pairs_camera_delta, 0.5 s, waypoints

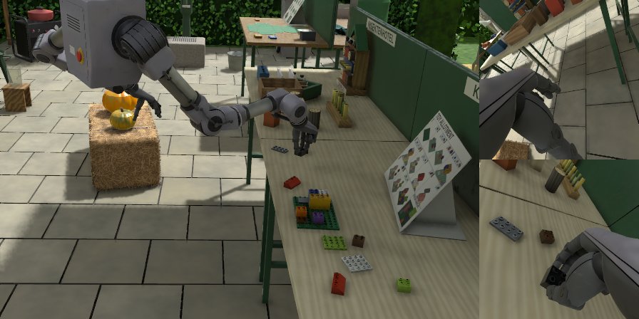R 229 -39 1982, -4 91 41, 58 -31 75, 25, tips 15 26 124, 22 66 125, 5 66 125, -12 41 58, -27 39 53. L -415 -193 2354, -4 91 40, -84 19 -51, 96, tips 15 12 123, 26 -105 124, 5 -106 125, -16 -106 122, -40 -102 103. Base. Camera 819, 4 -91 -40

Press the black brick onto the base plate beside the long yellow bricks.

R: position x=+14 y=+21 z=-112 rotation rx=-0.5 ry=+14.6 rz=+6.7 grip=-15 thumb thumb_x=+4 thumb_y=+33 thumb_z=-13 index index_x=-1 index_y=-17 index_z=-5 middle middle_x=+0 middle_y=-16 middle_z=-6 ring ring_x=+0 ring_y=+1 ring_z=-2 little little_x=+0 little_y=+1 little_z=-2 | L: position x=+0 y=+0 z=+0
